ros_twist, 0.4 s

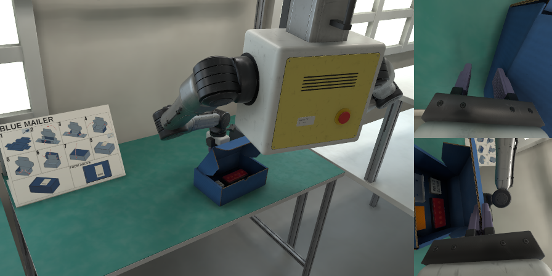R 343 -97 1035, 47 86 -21, 27 8 96, 2. L 485 7 877, -6 -2 -100, -95 -30 6, 44. Base. Camera -767 589 1733, 80 -34 -49, -35 -93 7

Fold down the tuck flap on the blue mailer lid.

right_twist: {linear: {x: -0.001, y: 0.001, z: -0.065}, angular: {x: 0.40, y: -1.27, z: -0.01}}
right_gripper: {position: 0.000}
left_twist: {linear: {x: 0.000, y: 0.000, z: 0.000}, angular: {x: 0.00, y: 0.00, z: 0.00}}
left_gripper: {position: 0.045}
cmd_vel: {linear: {x: 0.000, y: 0.000}, angular: {z: 0.000}}
